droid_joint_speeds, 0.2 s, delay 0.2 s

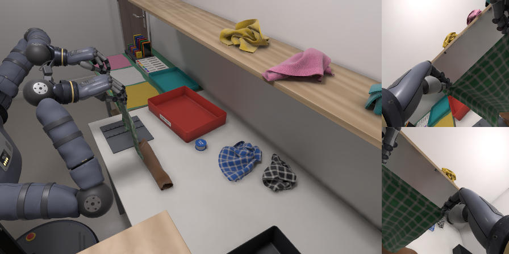R joints 76 14 -36 126 23 -111 38, 511 -50 1167, 61 7 -79, 76 24 61, 0, tips 16 47 122, 18 57 126, 5 51 124, -13 48 121, -27 50 109. L joints 126 53 -88 135 53 -87 77, 489 161 1167, 62 6 -79, -79 7 -61, 0, tips 13 -42 125, 24 -46 124, 6 -50 126, -10 -43 56, -22 -42 51. Torso joints 586. Base. Camera 478 -752 1588, 28 73 -62, 94 -35 1

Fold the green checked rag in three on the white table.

[0.00, 0.00, 0.00, 0.00, 0.00, 0.00, 0.00, 1.00, 0.000, 0.000, 0.000, 0.000, 0.000, 0.000, 0.000, 0.000, 0.000, 0.000, 0.000, 0.000, 0.000, 0.000, 0.000, 0.00, 0.00, 0.00, 0.00, 0.00, 0.00, 0.00, 1.00, 0.000, 0.000, 0.000, 0.000, 0.000, 0.000, 0.000, 0.000, 0.000, 0.000, 0.000, 0.000, 0.000, 0.000, 0.000, 0.000, 0.000, 0.000, 0.56]
